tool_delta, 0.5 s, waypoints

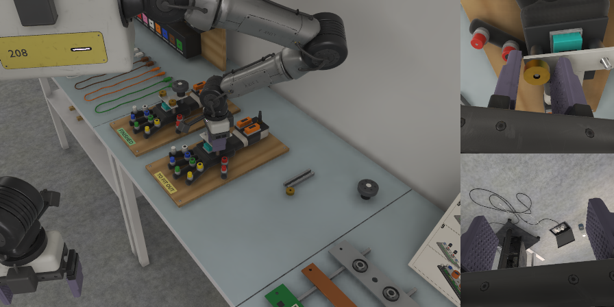R -295 622 386, 0 100 0, 99 0 12, 94. L -44 865 1016, 0 100 0, -30 0 95, 33. Base. Camera 958, 0 67 74, 100 1 0

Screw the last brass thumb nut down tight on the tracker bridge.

R500500500 L495499480500500495500 B500500500
